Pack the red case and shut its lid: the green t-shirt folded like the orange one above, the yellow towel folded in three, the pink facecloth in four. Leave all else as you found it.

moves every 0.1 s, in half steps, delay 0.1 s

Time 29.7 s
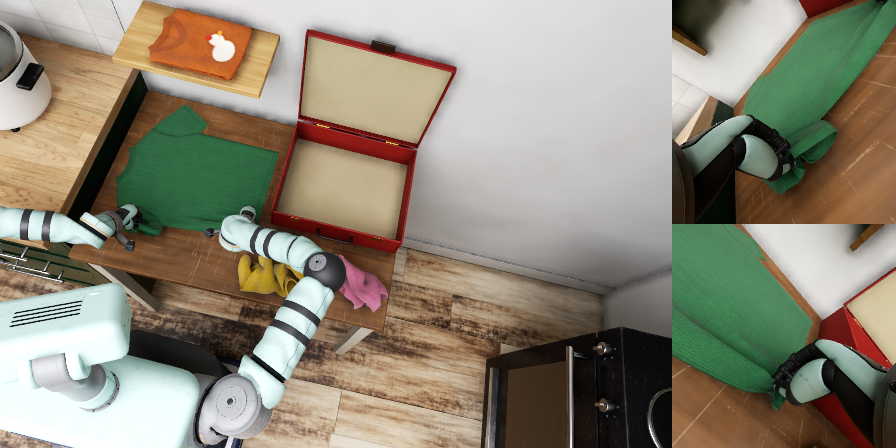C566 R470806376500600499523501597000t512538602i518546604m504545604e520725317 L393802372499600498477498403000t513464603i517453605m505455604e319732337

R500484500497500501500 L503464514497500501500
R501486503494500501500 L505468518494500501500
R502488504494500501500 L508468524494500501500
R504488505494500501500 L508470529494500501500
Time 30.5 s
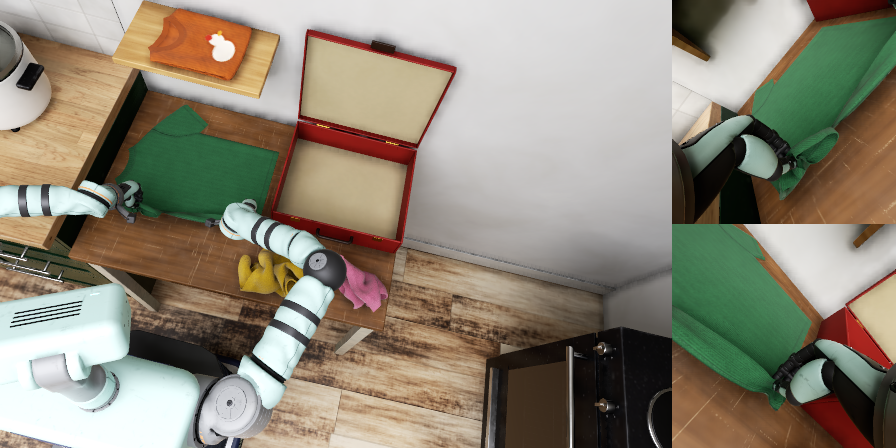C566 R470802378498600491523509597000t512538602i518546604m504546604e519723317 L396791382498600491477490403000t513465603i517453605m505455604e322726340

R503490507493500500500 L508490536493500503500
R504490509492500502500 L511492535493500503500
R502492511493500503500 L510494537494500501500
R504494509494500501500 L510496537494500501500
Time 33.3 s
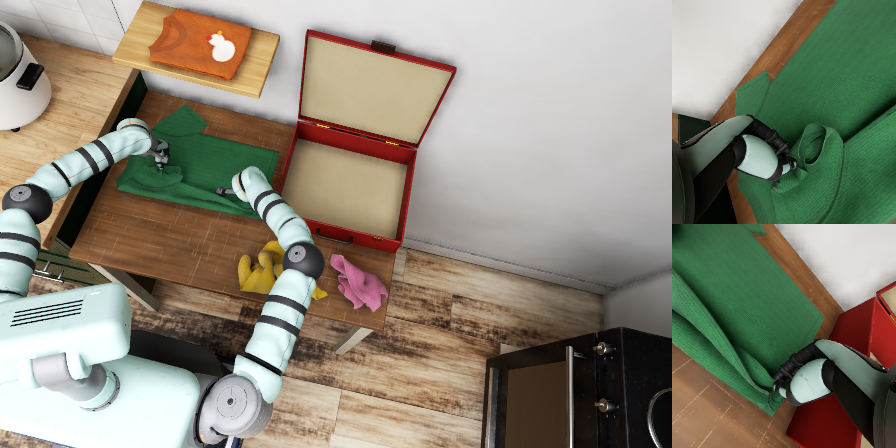C566 R474803391493595469522532592000t512536603i517548605m504547604e508728322 L404803419492595468479467408000t513465603i517453605m503453605e358739353

R503496502t501490502i501505501m499504501 L501496503504500500500t500509502i501495501m500496501
R503496502504500498500t500492501i500506500m500506500 L502496501504500500500t500509501i500493501m500494501
R501496503506500499500t500498500i500502500m500502500 L503496502504500498500t500503500i500497500m500498500
R501496503504500500500t500495500i500505500m500505500 L502496501504500498500t500505500i500495500m500494500
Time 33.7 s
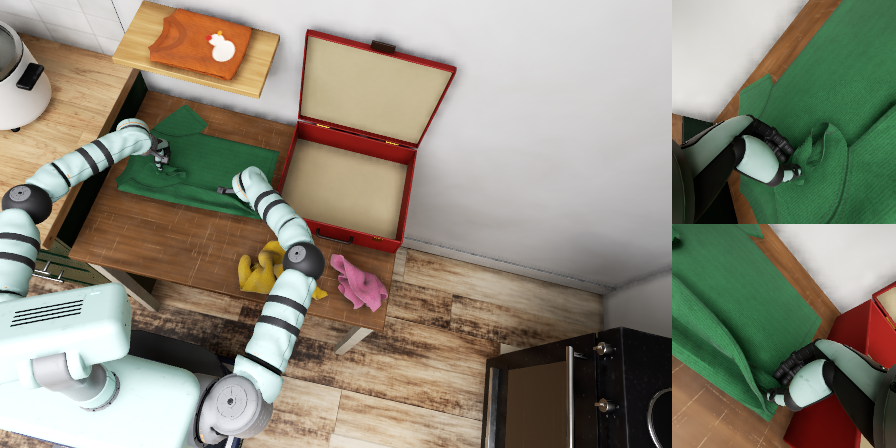C566 R474803393493596472523529593018t513524605i518554605m504555605e508728322 L405803420493596471478471407018t513476605i518445606m503446606e358739353

R502498501504500500500t500499500i500501500m500501500 L502496501t500501500i500499500m500499500
R502498501t500494500i500506500m500506500 L501494503504500500500t500506500i500495500m500494500
R502496504503500499500t500498500i500502500m500502500 L502494504506500499500t500502500i500498500m500498500
R502496504506500499500t500494500i500507500m500506500 L502496501t500506500i500494500m500493500
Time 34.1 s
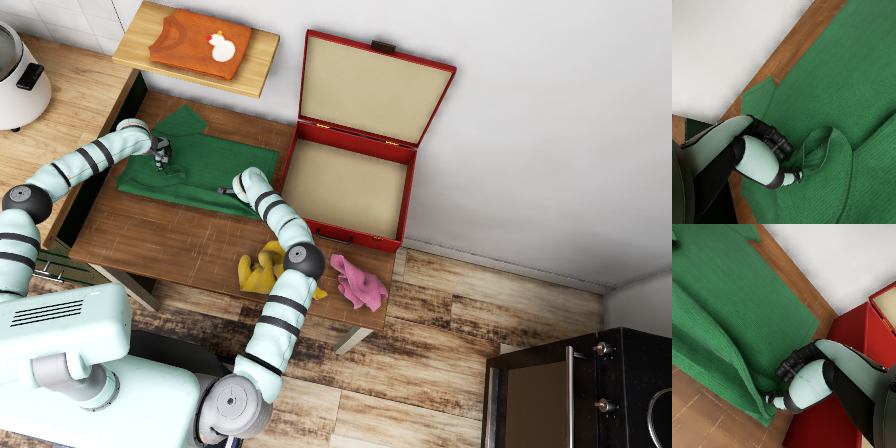C566 R474803394493596474523527594024t513521605i518558605m504558605e508729322 L405803422494596474478473406024t513479605i518442605m503442606e358739353

R502496501 L502496501503500499500
R501496498t500496500i500504500m500504500 Lt500504500i500496500
hold
hold
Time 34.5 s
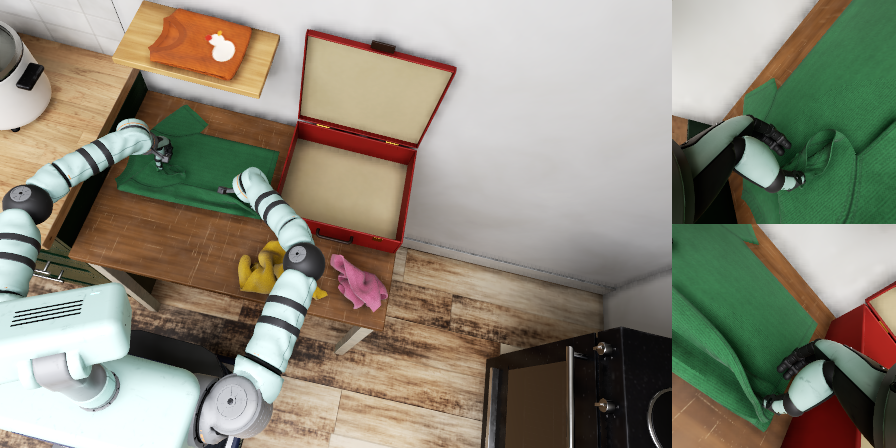C566 R475803395494597476523525594034t513516605i518563605m504563606e508729322 L405803422494597475478475406034t512484605i518437605m503437606e358739353

hold
R498496492506500499500 L498494492506500499500e491494499
R497494486509500496500 L495492485511502498500e475490498
R498492485509500496500 L495492482511500498500
R498492485509500496500 L496494481509500496500
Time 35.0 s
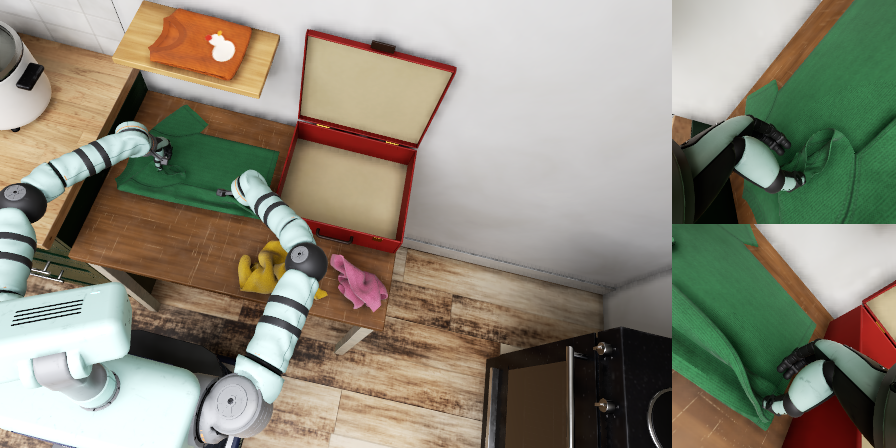C566 R474803394495598479523521595035t513516605i518563605m504563606e510728322 L405802421495598479477479405035t512484605i518437605m503436606e354737353

R498494485510500499500 L496494483508500498500
R499494487510500499500 L497494486508500498500
R499496487509500496500 L497496486509500496500
R499496487509500496500 L497496486509500496500
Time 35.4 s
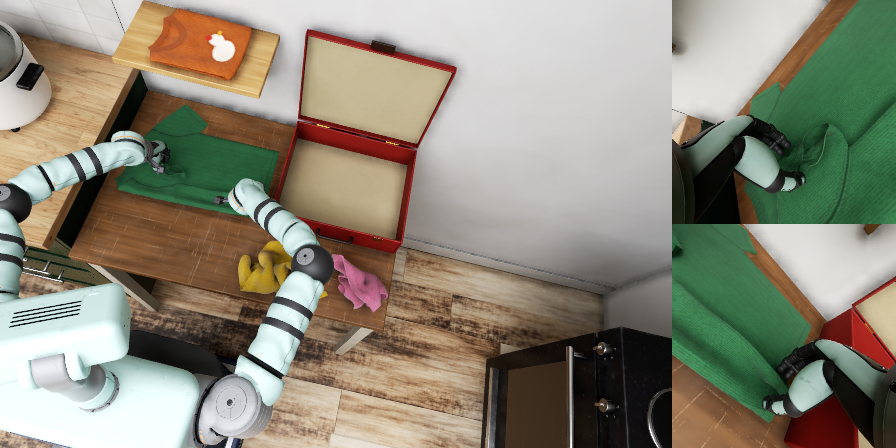C566 R474802391497599487523513596035t513516605i518563605m504563606e513725320 L404802418497599487477487404035t512484605i518437605m503436606e346736351

R498496489508498498500 L497496486510500499500
R498496492510498499500 L498496489510500499500
R501498491511500498500 L499496490509502496500
R501498491509500496500 L501498491509502496500
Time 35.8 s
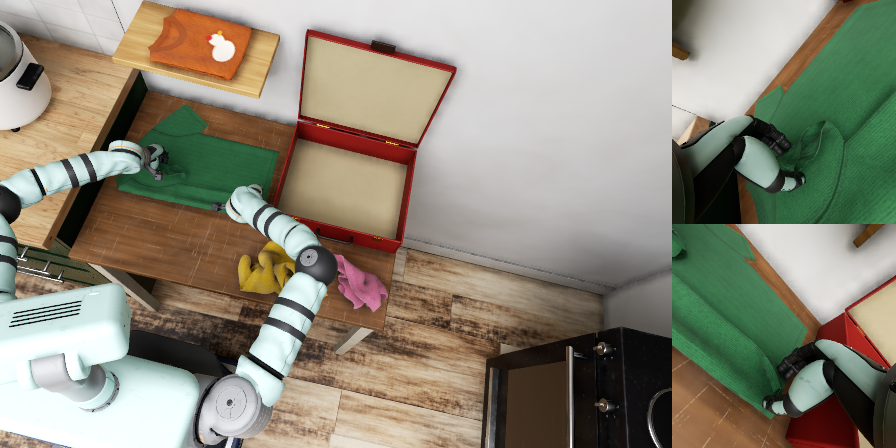C566 R473802390498600494523506597035t513516605i518563605m504563606e515725319 L404802417498600494477494403035t512484605i518437605m503436606e343736350

R500500493509500496500 L498500492511500498500
R499502494510500499500 L498502492511500498500
R499502494510500499500 L500502493508500498500
R500502493509500496500 L500504493508500498500
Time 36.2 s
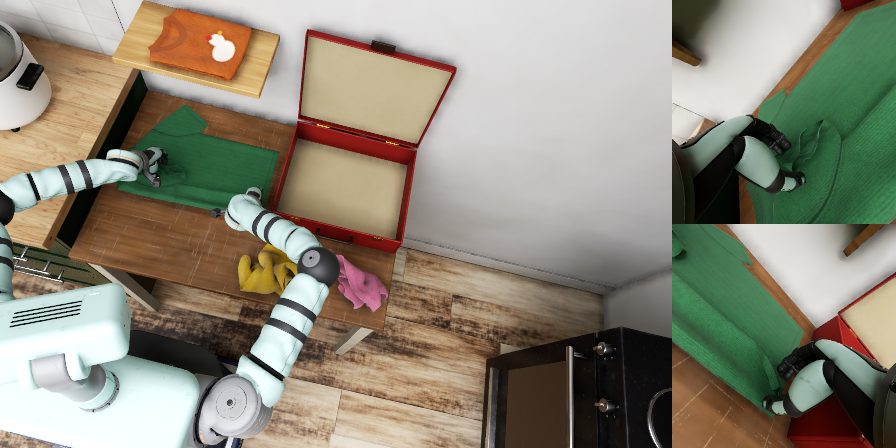C566 R473803389500600502523498597035t513516605i518563605m504563606e516725319 L403802415501600503476503403035t512484605i518437605m503436606e339738349

R500502493509500496500 L500504493511500498500
R499502494511500498500 L499504494511500498500
R500504496511500498500 L499504494509500496500
R500504496508500498500 L500502496509500496500
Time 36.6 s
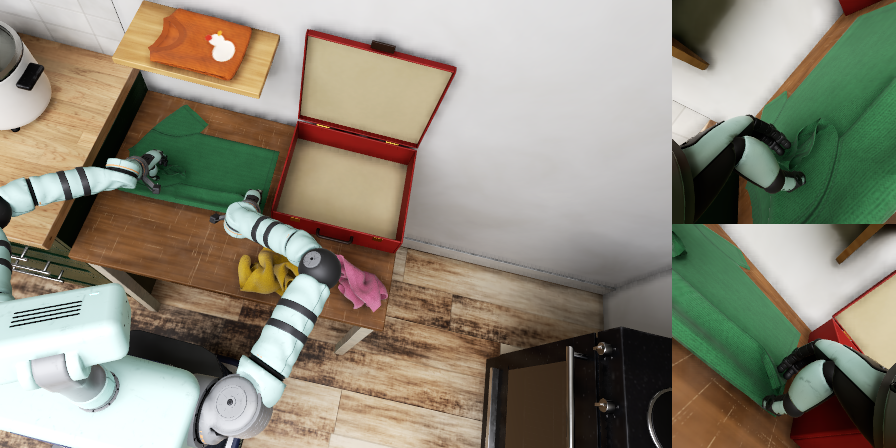C566 R473804389503600509523490597035t513516605i518563605m504563606e517726318 L403804415502600509476510403035t512484605i518437605m503436606e338739348

R499502497507500500500 L502500497508500498500
R502500501506500499500 L502500501
R504500509 L504500512
R504500517 L506498520e522498509
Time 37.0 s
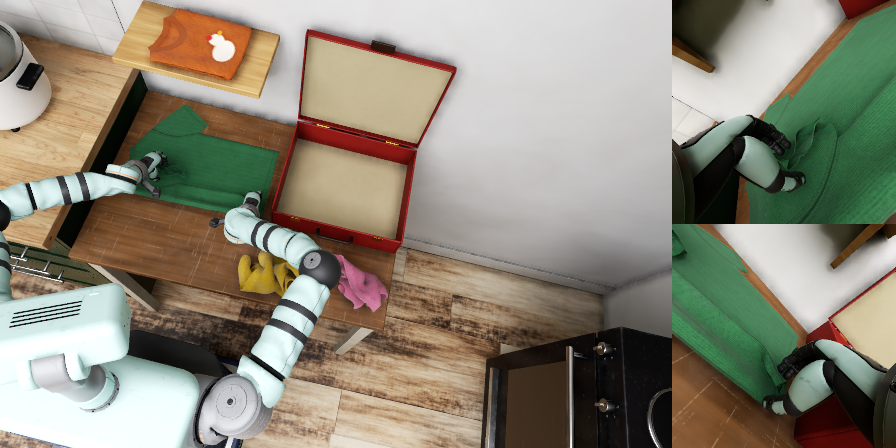C566 R473805389504599515523485596035t513516605i518563605m504563606e517727318 L403805415504599515476515404035t512484605i518437605m503436606e337741347

R506498520 L507498526e527498513
R508498524 L508498529e529502511
R508498521 L509496527
R505496518 L507494526
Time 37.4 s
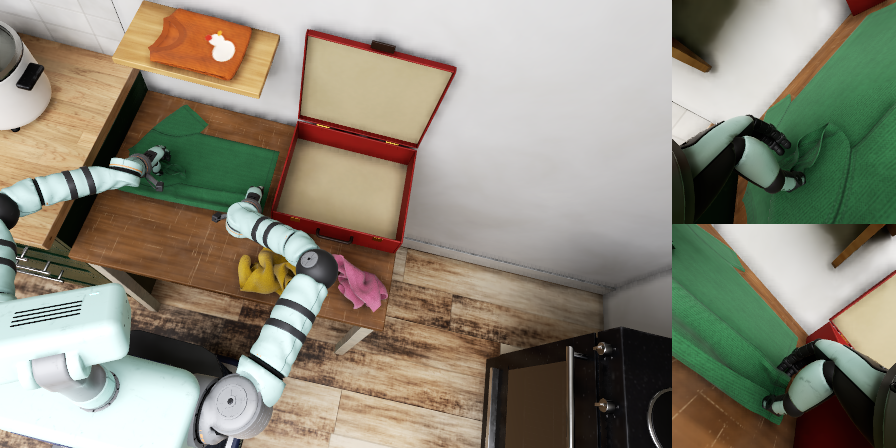C566 R474806394504599515523485596035t513516605i518563605m504563606e515729319 L405805421504599514476515404035t512484605i518437605m503436606e341741349

R504496517 L507496523
R504496517 L507494523
R506496516 L507494523
R506496516 L507496523
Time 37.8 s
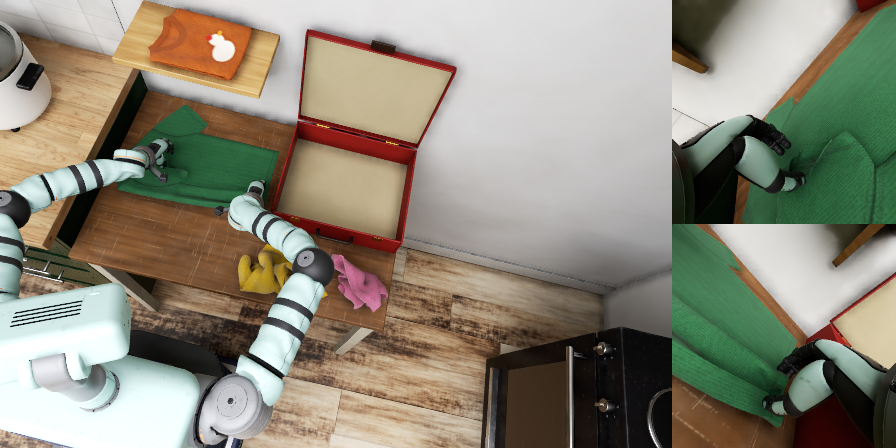C566 R475805398504599514523485596035t513516605i518563605m504563606e513730320 L406805427504599514476515404035t512484605i518437605m503436606e346742350

R504498517 L505496522
R505496515 L506496520
R505496515 L508494521
R503496514 L508492521
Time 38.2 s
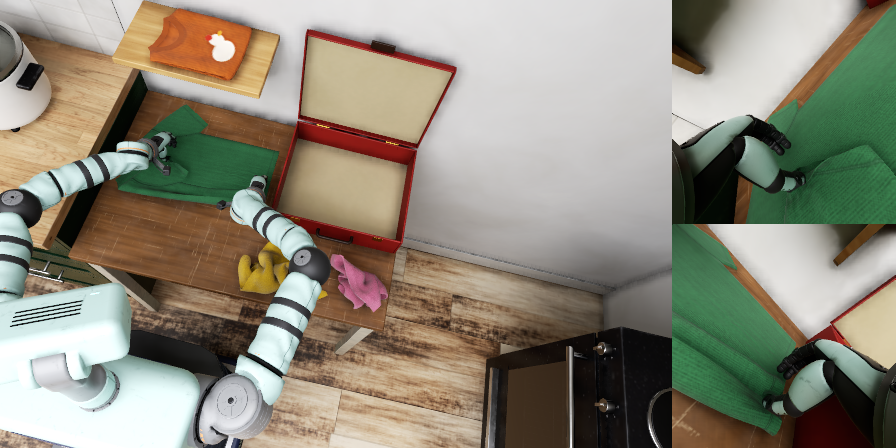C566 R477805402504599514523485596035t513516605i518563605m504563606e511731321 L407805433504599514476515404035t512484605i518437605m503436606e352742352

R503496507 L502494511
hold
hold
hold
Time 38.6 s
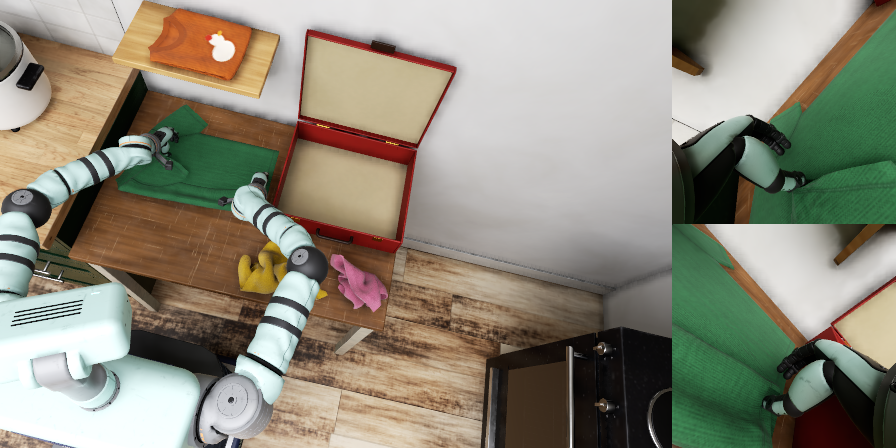C566 R477805405504599515523485596035t513516605i518563605m504563606e510732321 L409805436504599515476515404035t512484605i518437605m503436606e356743352

hold
hold
hold
R498482496496500502500 L499484494497498501500
R497468493493500503500 L497472493494498501500m500501500
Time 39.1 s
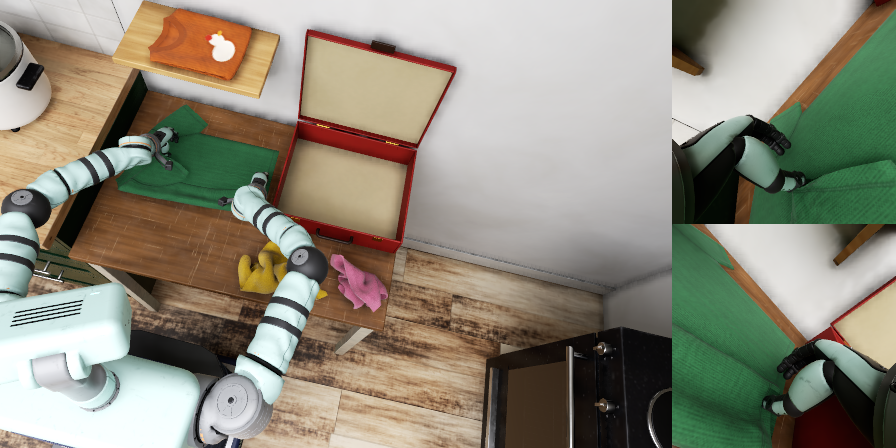C566 R477804405503599514523486596035t513516605i518563605m504563606e510731321 L408804436504599514477514404035t512484605i518437605m503436606e355742352

R496472491492500502500 L496474491493500503500
R493482489492500502500t500501500i500499500m500499500 L496482488491500504500t500499500i500501500
R492488483491500504500 L494488484489500502500
R493492477489500502500t500502500 L491492480489500502500m500501500
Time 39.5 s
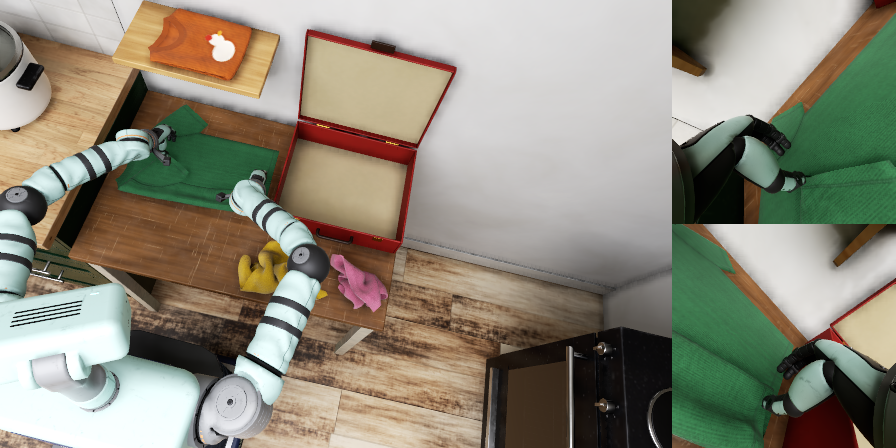C566 R476800403502600508523492597035t513516605i518563605m504563606e511728321 L407800434502600508477508403034t512484605i518437605m503437606e355740353

R490494470489500502500t500501500i500499500m500499500 L489494476491500504500t500499500i500501500
R489496469491502504500 L488494474491500504500
R492496479494500501500 L493496481
L496496491
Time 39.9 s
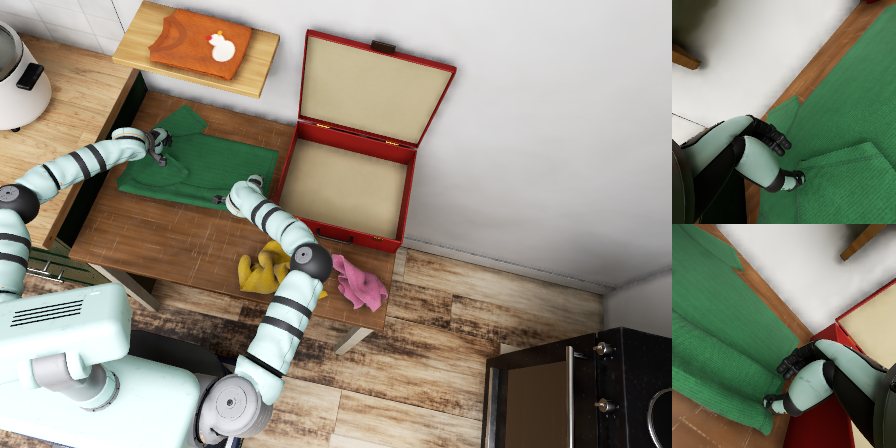C566 R473800397500600501523499597032t513517605i518562605m504562605e512725321 L405800430500600501477501403032t513483605i518438605m503438606e351738352

Le508496503
hold
hold
B501500500
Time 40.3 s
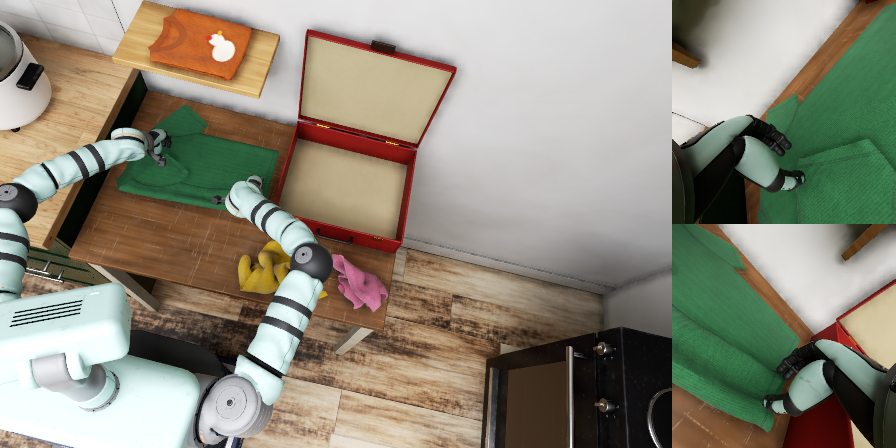C566 R473800397500600500523500597032t513517605i518562605m504562605e512725321 L405800430500600501477501403032t513483605i518438605m503438606e351737352

B507500500
R499498497 B518500500
B530500500
B540500500
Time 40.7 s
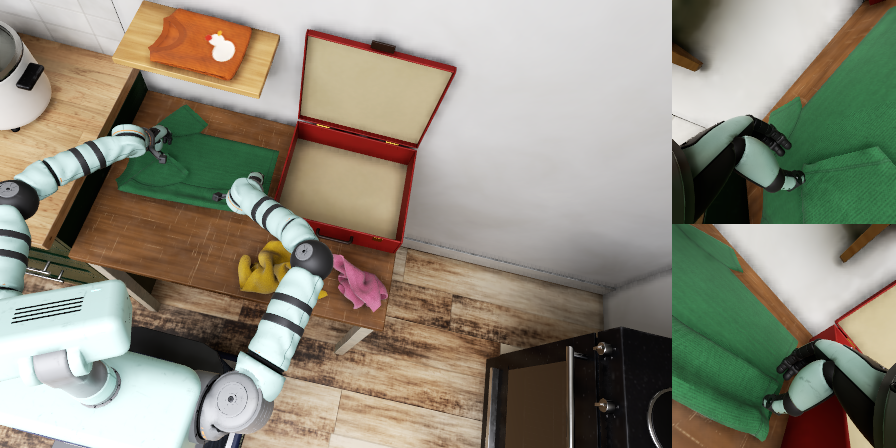C566 R475799403500600501523499597032t513517605i518562605m504562605e513725328 L406799436500600501477501403032t513483605i518438605m503438606e353737360

L503504507 B547500500
B551500500
B550500500
B545500500
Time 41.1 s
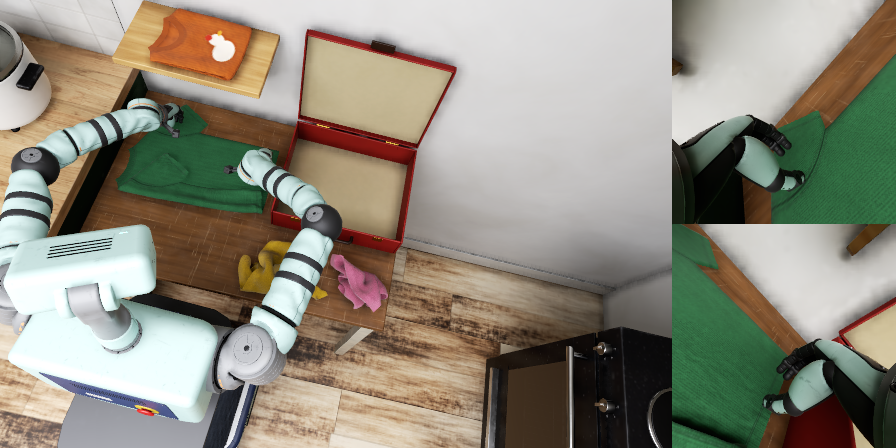C566 R479800423500600500523500597032t513517605i518562605m504562605e517725344 L411800456500600500477500403032t513483605i518438605m503438606e357737375

B537500499
B527500499
B515500500
hold
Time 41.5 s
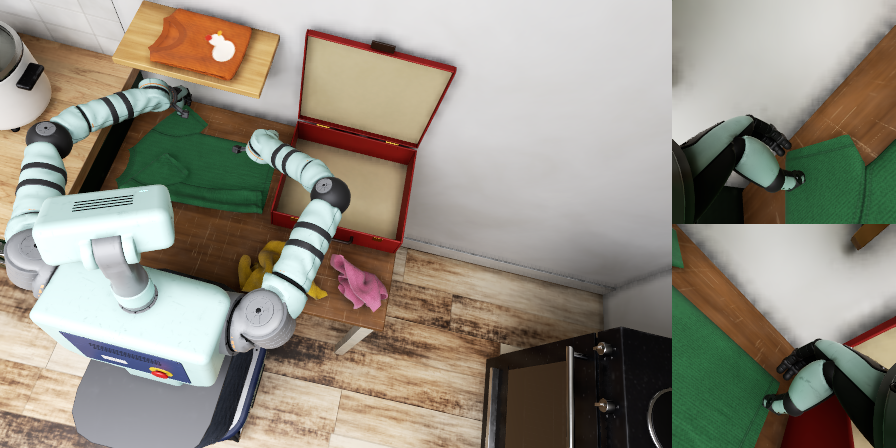C566 R483800437500600500523500597032t513517605i518562605m504562605e522724359 L415800470500600500477500403032t513483605i518438605m503438606e360736391

hold
hold
hold
hold
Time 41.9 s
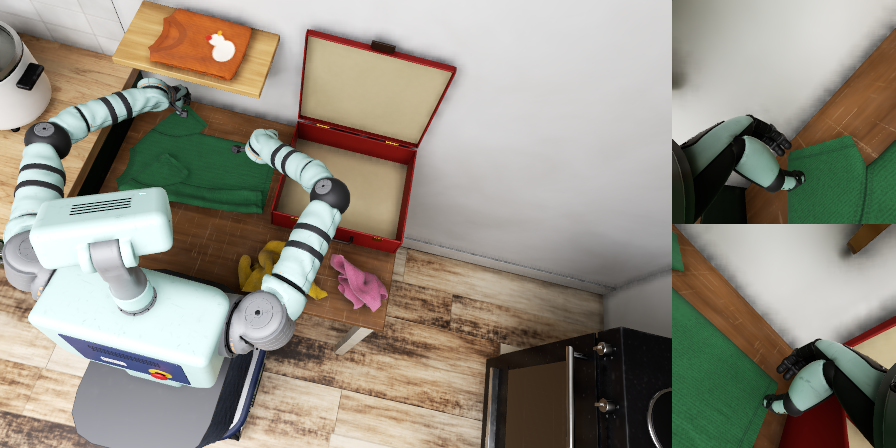C566 R483799436500600501523499597032t513517605i518562605m504562605e522724361 L414799469500600501477501403032t513483605i518438605m503438606e360736392

hold
hold
hold
hold
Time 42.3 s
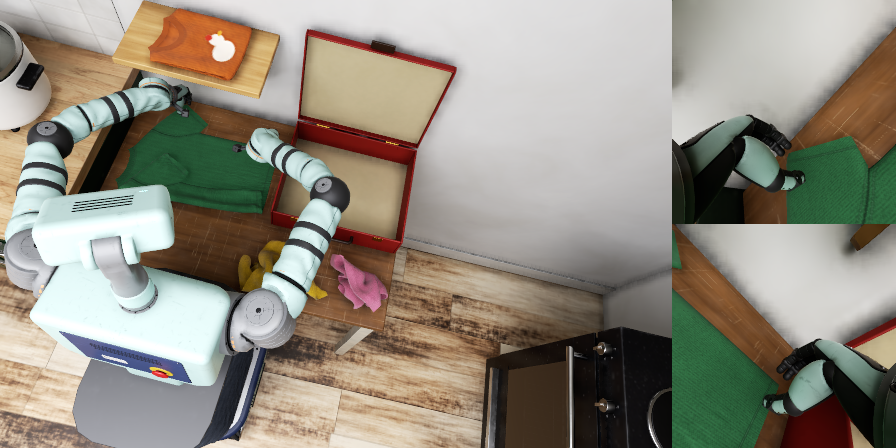C566 R483800437500600500523500597032t513517605i518562605m504562605e522725361 L415800470500600501477501403032t513483605i518438605m503438606e361737393

hold
R502498501 L502498501 B499500500
R503498507 L503498507 B496500500
R502496511 L502496511 B493500500
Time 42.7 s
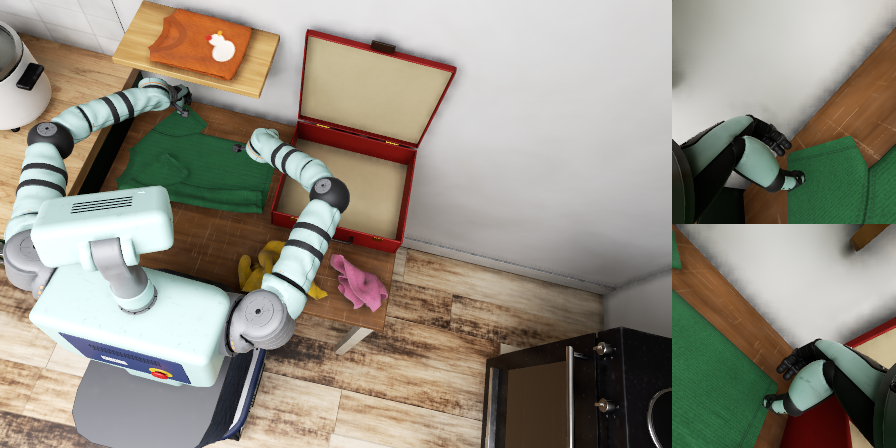C566 R483800437500600500523500597032t513517605i518562605m504562605e521725360 L415800470500600500477500403032t513483605i518438605m503438606e362737392

R503494514 L504492512 B490500500
R505494515 L506492513 B489500500
R505496515 L506496513 B490500500
R504498512 L504498512 B492500500
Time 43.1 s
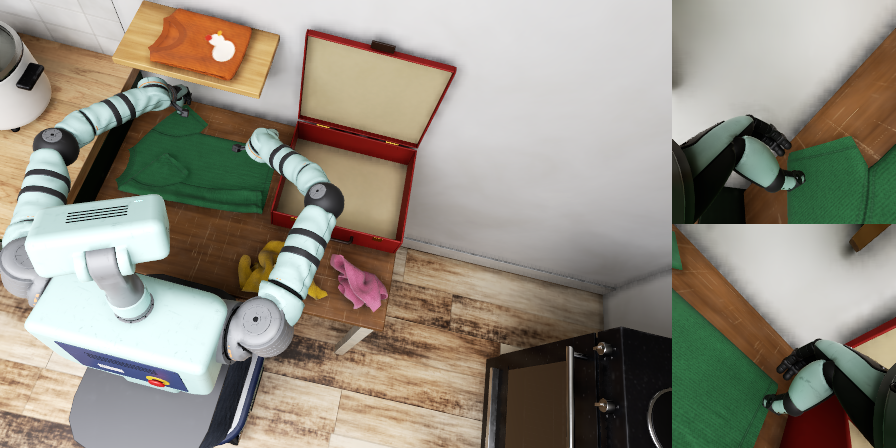C566 R483799437500600500523500597032t513517605i518562605m504562605e519726358 L415799470500600501477501403032t513483605i518438605m503438606e365738389

R505500508 B495500500
hold
hold
hold
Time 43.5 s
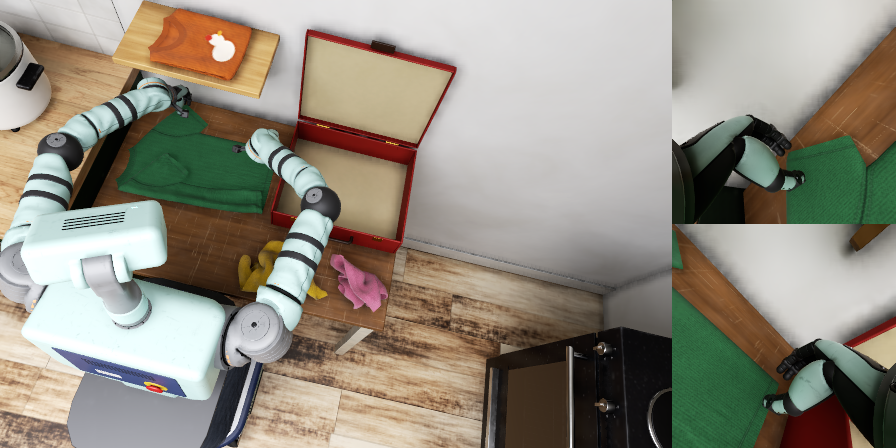C566 R483800437500600500523500597032t513517605i518562605m504562605e517727356 L415800470500600501477501403032t513483605i518438605m503438606e367739387

hold
hold
R500510496 L500510496
R499526497 L502524497
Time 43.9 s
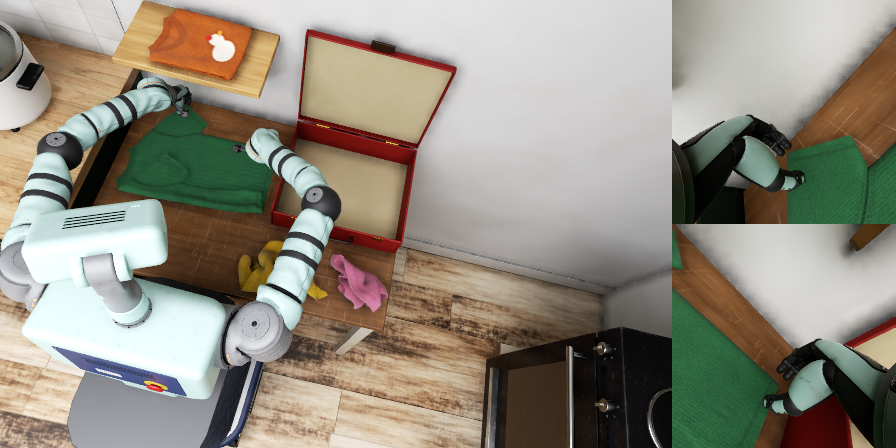C566 R483801436500600500523500597032t513517605i518562605m504562605e517728356 L415801470500600501477501403032t513483605i518438605m503438606e367739387

R500532500 L501530498
R499528497 L504528498498500499500
R500514496 L500514496
R500502496
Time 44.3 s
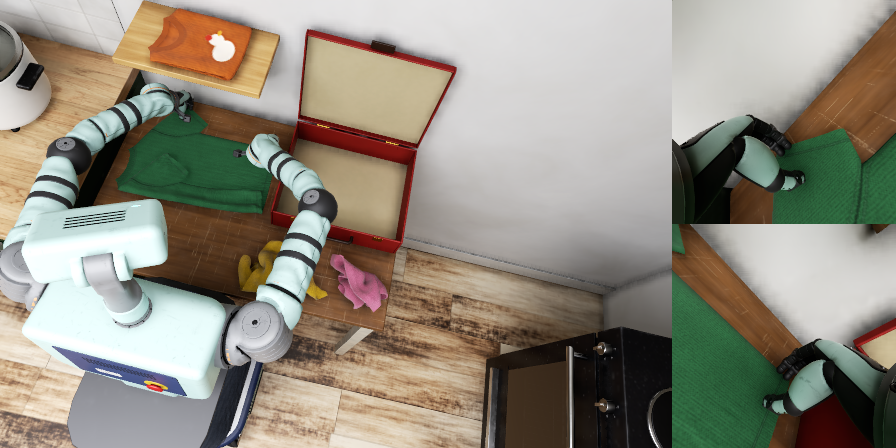C566 R483807437500600500523500597032t513517605i518562605m504562605e515732356 L415807470500600500477500403032t513483605i518438605m503438606e370743387

hold
L500496496
hold
hold
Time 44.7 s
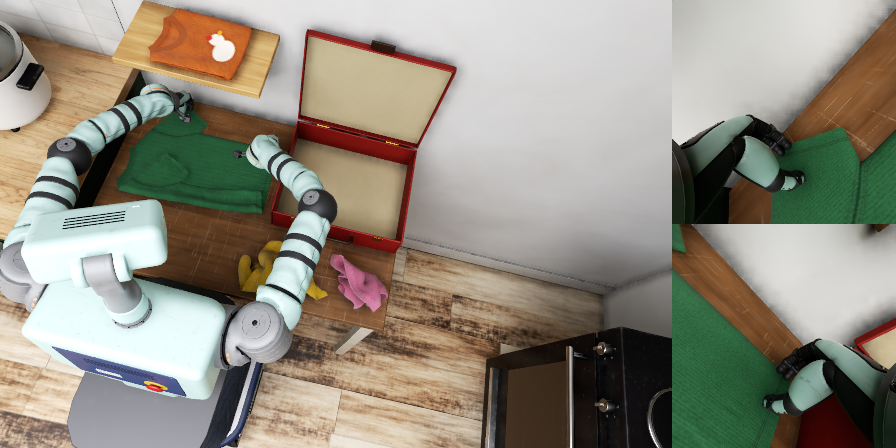C566 R483807437500600500523500597032t513517605i518562605m504562605e515732356 L415807470500600500477500403032t513483605i518438605m503438606e371743387

hold
hold
L499494494
L500494493
hold
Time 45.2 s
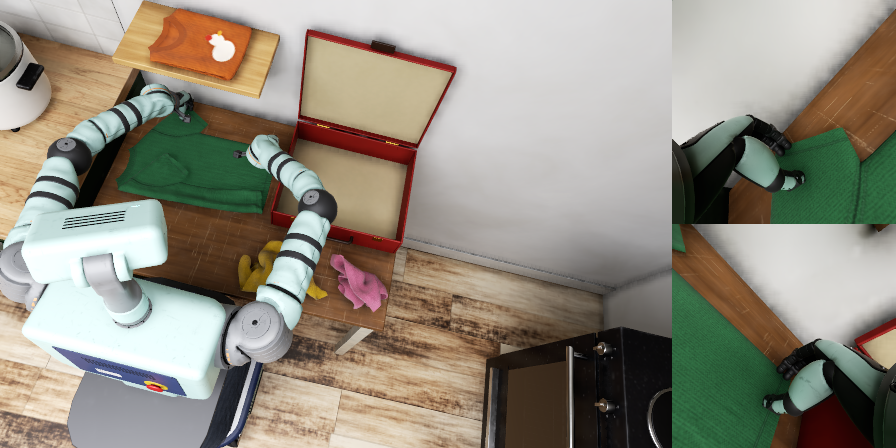C566 R483807437500600500523500597032t513517605i518562605m504562605e515732356 L415807470500600500477500403032t513483605i518438605m503438606e370743387

hold
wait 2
R499498497 L499500494
R499500497 L499502494
L500502496
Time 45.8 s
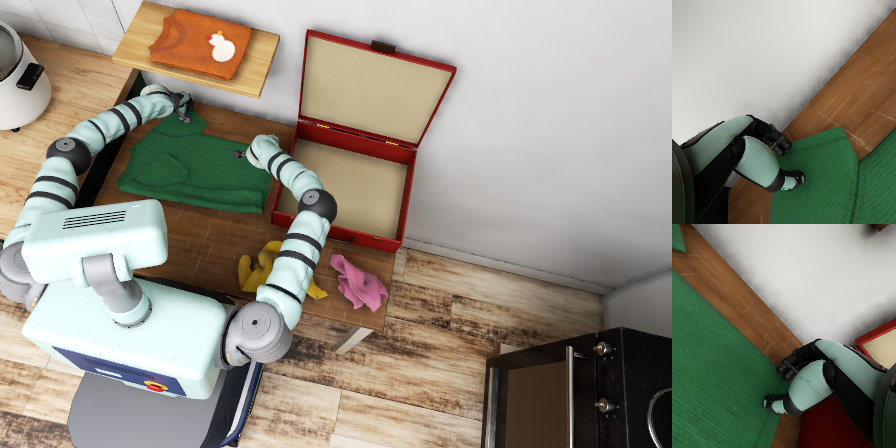C566 R483808437500600500523500597032t513517605i518562605m504562605e515732356 L415808470500600500477500403032t513483605i518438605m503438606e370743387

R500498496 L500502496
R500498496 L500502496
R499500497
L498502496
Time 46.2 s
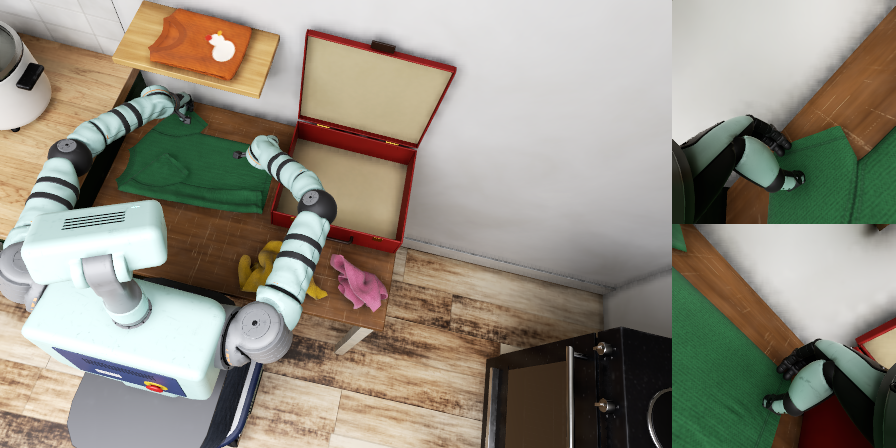C566 R483808436500600500523500597032t513517605i518562605m504562605e515732356 L415808470500600500477500403032t512483605i518438605m503438605e371744387

R501500498
R501500498
R501500498 Lm500500499
R501502498
L500504496
hold
Lm500500501
hold
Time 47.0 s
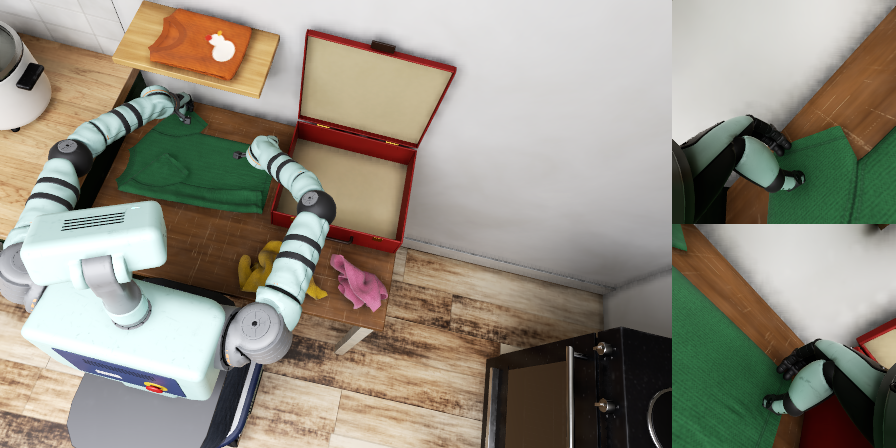C566 R483808436500600500523500597032t513517605i518562605m504562605e515733356 L415808470500600500477500403032t512483605i518438605m503438605e371744387

Lt501499500
Rt500504499i500497499m500498499 Li500501500
R500500496t501513498i500492499m500496499 L499502494t501489498i500507499m500503499
R499500494t502522494i499486497m500492498 L498502492t502479494i499514497m500507498
R499500494t503529489i499482494m500490497 L498502492t503469489i499520494m500511497
R500500493t503524490i499484494m500490497 L498502492i499517494m500510497
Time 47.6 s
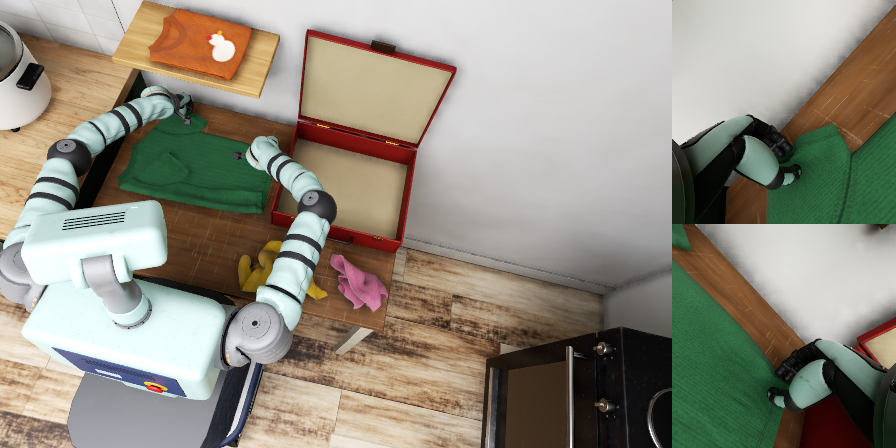C566 R483808436500600500523500597011t514531602i517552604m504556604e515733356 L415809469500600500477500403013t514471602i517447604m503443604e370744387

R500498493t501514494i500489496m500493498 L496500491i500511496m500508498
R500498493t501513494i500488496m500495499 Lt502486494i500512496m501505499
R500500493t501514494i500487496m500496500 L498500492i500513496m501504500
Rt501515493i499485495m500495499 L499502490t502485493i500514495m500505499
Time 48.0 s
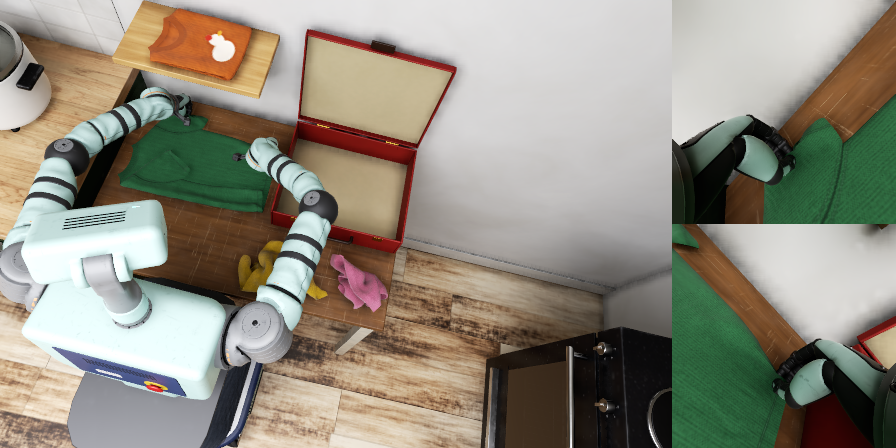C566 R482809435500600501523499597000t514538600i517550603m503549602e516732356 L415809469500600500477500403000t514463600i517450603m504450602e369744386

R499500494m500495499 Li500515495
R500502493t502517492i499484494m500494498 L498504492t502482491i499516493m500506498
R500502493t502517492 L498504492
R500504493t503518491i501483493m501494498 L498506492t501481491i498517493m501506499
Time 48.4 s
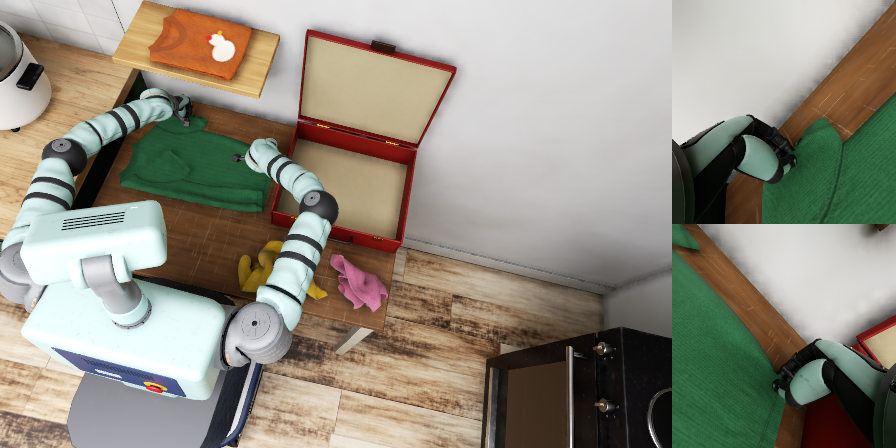C566 R482808434500600501523499597000t513537601i515549604m503547603e516732356 L415809467501600500477500403000t514463601i516451604m504453603e367744386

R502504494t503519490i502482492m501494498 L495506492
R502502494 L495506492t503481490m500505498
R499502494 L495506492t503480490i502519492m500506497
R499504494m500494497
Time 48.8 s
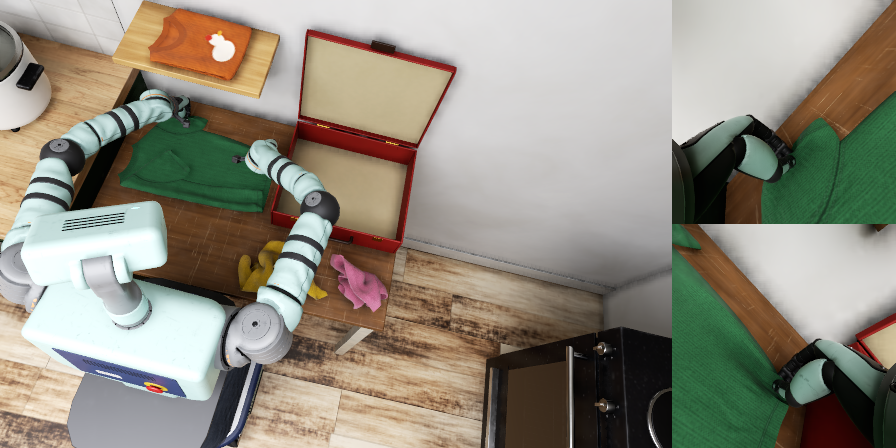C566 R482808433500600501523499597000t513537601i514549604m504546603e517732356 L414809467501600501477501403000t513462601i514451604m504453603e367743386

L497506493
Lt502479489i500520491m500507497
R499502497t503520490 L500506496
L500504496
Ri503481492
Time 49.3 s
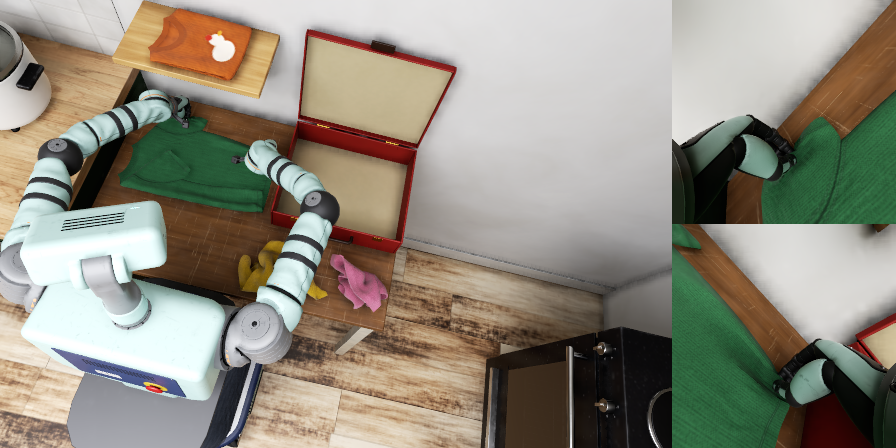C566 R482808433500600501523499597000t513538601i514549604m503546603e517732356 L414808466500600500477501403000t515462602i518451605m503455603e366743386

hold
Rm501493497
hold
R502504497t504521489
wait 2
R502496497500500500500i503480492 L500486493504500500500
R502490497501500498500 L499470487510500499500
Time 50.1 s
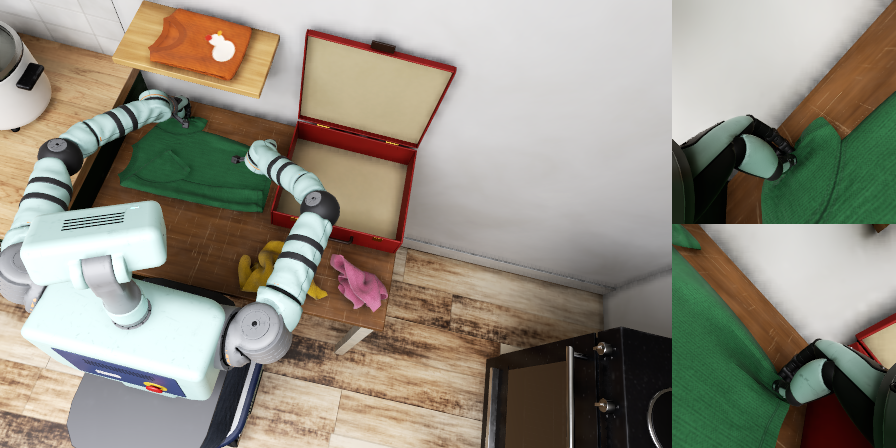C566 R482808433500600501523499597000t513537602i514549605m504546604e517732356 L414808466500600500477500403000t515462602i518451605m503456603e366743386

R500484496504500498500 L498460485511500498500i498521491
R500480493t503522488i502480491m500492497 L496458481511502498500t501479488m501505498
R500480493503500499500 L495462478511502498500t501478488
R499484494506500499500 L496466476511500498500i497520490m501506497
